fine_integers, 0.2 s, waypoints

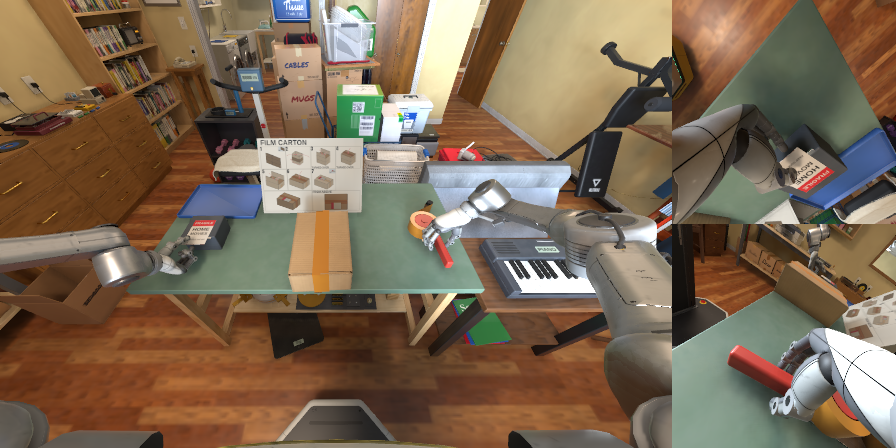R 647 -373 828, -9 0 -100, -5 100 0, 45, tips 14 20 134, 25 81 136, 6 81 136, -11 82 131. L 611 494 878, 98 -13 -17, 17 -3 98, 16, tips 15 -28 134, 16 -73 136, 7 -47 80, -11 -44 71. Base. Head 0 46. Camera 137 0 1468, 70 0 -72, 0 -100 0
64733,-37331,82788,792,-30485,-25,4455,1362,2039,13403,2490,8102,13553,605,8125,13573,-1141,8205,13094,61149,49380,87789,14109,12224,10322,1600,1486,-2801,13403,1633,-7340,13573,681,-4701,8029,-1105,-4362,7134,0,0,0,-12,7980

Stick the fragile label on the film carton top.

64714,-37334,82787,789,-30483,-25,4444,1348,2052,13403,2500,8027,13550,600,8096,13501,-1137,8231,13128,61175,49431,87761,14105,12230,10321,1197,1536,-3151,13403,1633,-6890,13573,672,-4699,8012,-1105,-4292,7144,3,2,2,-12,7980
